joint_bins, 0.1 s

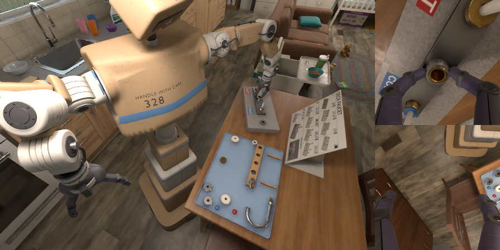R joints 150 49 -129 127 -77 34 69, 296 -336 1163, 0 0 -100, 0 100 0, 126, tips 0 -74 146, 0 74 147. L joints 21 93 -100 68 -12 24 -13, 49 711 830, 0 0 -100, 12 99 -1, 32, tips 0 25 145, 0 -24 146. Torso joints 596. Base. Camera 577 -229 1663, -55 35 -76, 56 83 -2

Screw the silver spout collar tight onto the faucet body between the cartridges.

128 128 128 128 128 128 128 255 128 128 128 128 128 128 127 128 130 128 127 128 112 36 128 128 128 128 128 128 128 128 128 128
